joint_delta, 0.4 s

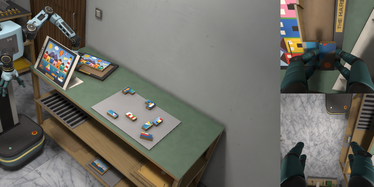R joints 113 48 -97 101 -73 97 144, 462 -191 290, 0 0 -100, 0 100 0, 112, tips 19 -66 131, 19 66 131, -19 66 131, -19 -66 131. L joints 62 121 -95 112 -87 57 -90, 213 559 57, 0 -1 -100, 19 -98 1, 34, tips 18 26 130, 19 -25 131, -19 -25 131, -19 26 131. Torso joints 700. Base. Camera 1684 -872 1301, -38 71 -59, 81 56 15

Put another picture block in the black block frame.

L499495491483505491485485t500492498i500514496m500514496r500486496 B500500500
